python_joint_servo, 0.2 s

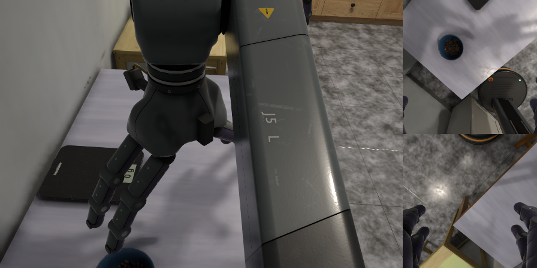R joints 101 29 -90 79 99 -97 -39, 731 -114 279, 0 0 -100, 0 100 0, 151, tips 22 -87 176, 22 87 176, -22 87 176, -22 -87 176. L joints 12 84 9 127 98 -110 129, 479 413 283, 0 0 -100, 1 -100 0, 151, tips 22 112 158, 22 -114 159, -22 -114 159, -22 114 160. Torso joints 511. Camera 235 604 662, 54 -51 -67, -66 -75 3
right.servo_j([1.766, 0.501, -1.570, 1.374, 1.721, -1.697, -0.689])
right.gripper.move(0.151)
right.move_thumb(0.022, -0.087, 0.176)
right.move_index(0.022, 0.087, 0.176)
right.move_middle(-0.022, 0.087, 0.176)
right.move_ring(-0.022, -0.087, 0.176)
left.servo_j([0.212, 1.469, 0.149, 2.220, 1.717, -1.915, 2.256])
left.gripper.move(0.151)
left.move_thumb(0.022, 0.112, 0.158)
left.move_index(0.022, -0.114, 0.159)
left.move_middle(-0.022, -0.114, 0.159)
left.move_ring(-0.022, 0.114, 0.160)
torso.move(0.511)

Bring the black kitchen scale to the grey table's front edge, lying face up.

right.servo_j([1.771, 0.510, -1.567, 1.375, 1.724, -1.704, -0.695])
left.servo_j([0.473, 1.385, -0.101, 2.187, 1.656, -1.971, 2.285])
left.move_thumb(0.022, 0.108, 0.162)
left.move_index(0.022, -0.108, 0.162)
left.move_middle(-0.022, -0.108, 0.162)
left.move_ring(-0.022, 0.109, 0.162)
torso.move(0.510)
